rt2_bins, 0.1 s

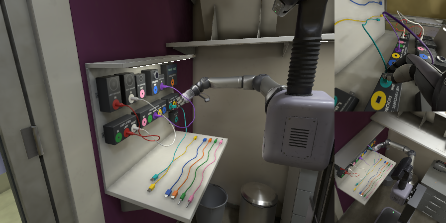R 571 -339 222, 73 -2 -68, 9 99 6, 0, tips 12 31 105, 14 45 106, 6 37 54, -8 36 48. Base. Camera 143 675 534, 42 -86 -30, -90 -43 -4

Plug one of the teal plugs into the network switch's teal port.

0 128 128 128 128 128 128 255 128 129 127 128 127 127 128 128 128 128 128 128 128 128 128
